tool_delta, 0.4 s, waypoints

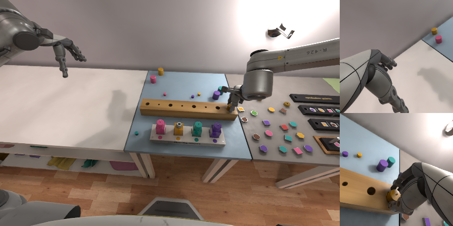R 292 467 431, 0 100 0, 37 0 93, 25, tips 15 26 134, 26 68 136, 7 68 136, -11 43 72. L -397 304 508, 0 100 0, -7 0 -100, 104, tips 9 10 133, 25 -112 135, 6 -113 135, -11 -113 131. Base. Camera 538, 0 77 64, 100 0 0

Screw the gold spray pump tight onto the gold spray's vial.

R501500500500500500483t501515497i499495498m500492498r500500497 L500500500 B500500500
